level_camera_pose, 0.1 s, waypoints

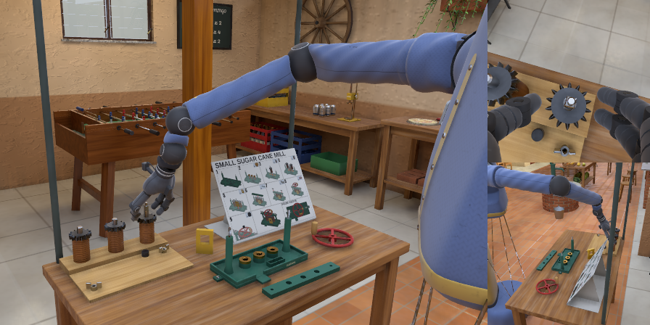R -302 552 1342, -39 86 32, 61 -2 79, 69, tips 0 -47 177, 15 45 178, -15 45 178. Base. Camera 685, 1 27 96, 100 -3 0
R425638585461586532561498579069t500500500i500500500m500500500 B500500500

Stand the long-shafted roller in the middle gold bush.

R425643585461586532561498579069
